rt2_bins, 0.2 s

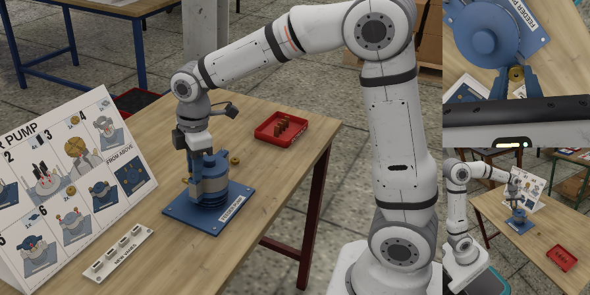R 513 -2 139, 0 0 -100, -75 67 0, 23. Camera 113 694 725, 36 -76 -55, -90 -44 0

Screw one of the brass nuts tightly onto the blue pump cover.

0 128 128 128 128 128 46 254
